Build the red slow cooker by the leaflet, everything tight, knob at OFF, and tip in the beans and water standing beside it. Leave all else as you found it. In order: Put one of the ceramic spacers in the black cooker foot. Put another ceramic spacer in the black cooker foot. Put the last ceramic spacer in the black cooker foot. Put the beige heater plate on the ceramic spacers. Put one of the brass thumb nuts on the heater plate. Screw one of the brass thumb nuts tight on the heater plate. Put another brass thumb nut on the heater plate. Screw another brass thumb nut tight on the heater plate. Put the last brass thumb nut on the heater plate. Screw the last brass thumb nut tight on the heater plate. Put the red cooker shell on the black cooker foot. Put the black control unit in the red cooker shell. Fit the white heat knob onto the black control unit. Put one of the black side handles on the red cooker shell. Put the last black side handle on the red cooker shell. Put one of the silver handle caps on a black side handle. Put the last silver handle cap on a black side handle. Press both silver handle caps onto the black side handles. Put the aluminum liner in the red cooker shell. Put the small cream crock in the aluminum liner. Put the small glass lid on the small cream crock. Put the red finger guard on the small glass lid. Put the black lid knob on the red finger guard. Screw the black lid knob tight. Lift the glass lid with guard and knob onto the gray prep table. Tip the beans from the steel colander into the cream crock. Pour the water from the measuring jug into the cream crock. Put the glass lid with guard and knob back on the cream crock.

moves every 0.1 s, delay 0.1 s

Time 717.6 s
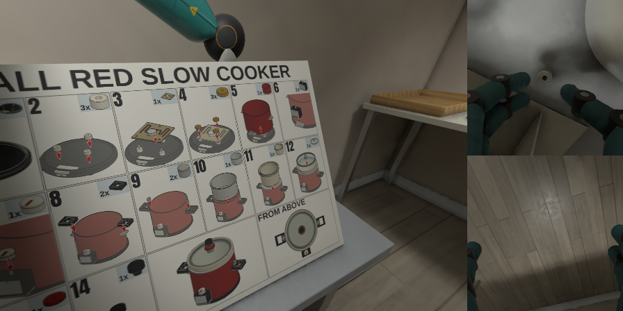C529 R622493240500600500484500599126t500425646i512574647m488574647e613442166 L493552341498600497564504577030t500524645i512477646m488477647e434453327 E536529

hold
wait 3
L501507500
L502515500
L501520500500499499500
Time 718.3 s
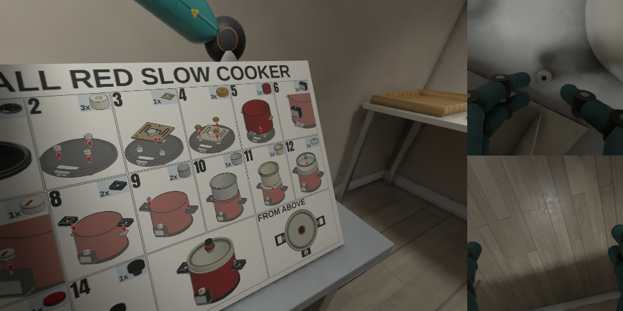C529 R622493240500600500484500599126t500425646i512574647m488574647e613442166 L493555341497600497564504576030t500524645i512477646m488477647e436455327 E536529

L501520501
L500517500
L500514500
L500510500
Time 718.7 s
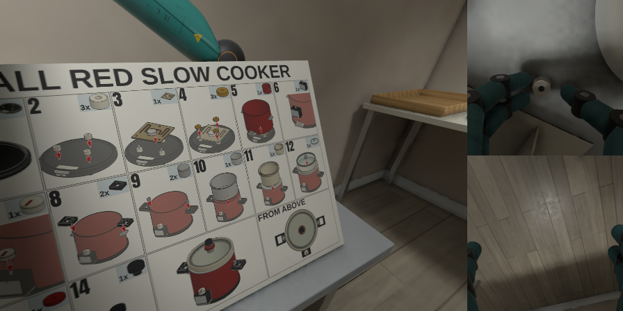C529 R622493240500600500484500599126t500425646i512574647m488574647e613442166 L494563342498600497564503577030t500524645i512477646m488477647e437459328 E536529

L500506500
hold
L500502500
Lt500501501
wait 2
L499501499t500502501
L499499499t500497501i500504500m500505500
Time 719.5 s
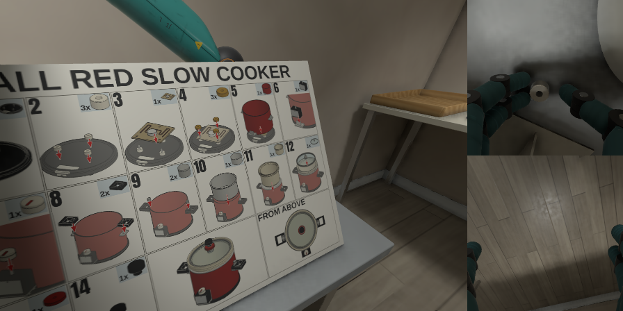C529 R622493240500600500484500599126t500425646i512574647m488574647e613442166 L494564342499600498564502577028t500523645i512477646m488477647e438460328 E536529

Lt500496500i500510500
Lt500495500i500504500m500505500
Lt500494500i500505500m500506500
Lt500495500i500503500m500505500
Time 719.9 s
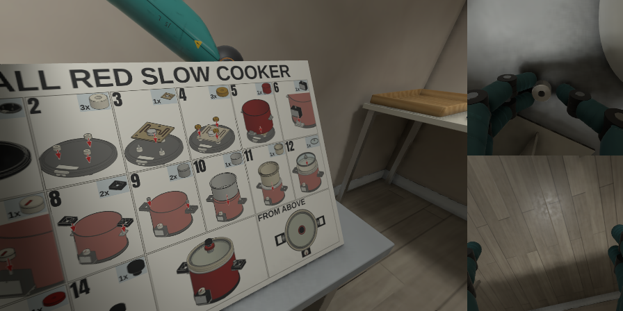C529 R622493240500600500484500599126t500425646i512574647m488574647e613442166 L493564342499600497564503577018t500518646i512483646m488483647e437460328 E536529

Lt500497499i500503499m500503499
Lt500490496i500509497m500509497
Lt500483492i500514495m500514494
Lt500482492i500513495m500515494
